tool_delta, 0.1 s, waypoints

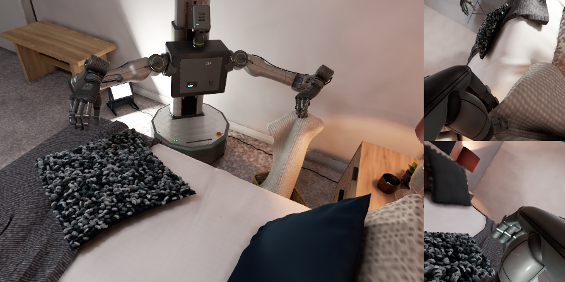R -394 722 873, 1 89 -46, -7 -46 -89, 81, tips 18 6 148, 25 105 149, 5 105 149, -14 106 145, -32 105 130. L 568 857 1253, 6 90 -43, 89 15 43, 8, tips 24 -37 149, 24 -64 150, 6 -62 151, -14 -54 143, -33 -106 130. Camera 1572, 7 66 75, 100 -10 0

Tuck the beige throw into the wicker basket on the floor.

R500500500500500500501t500500500m500500500r500500500l499501500 L496513527498503515492t498466487i499520491m500512493r501500500l500500500
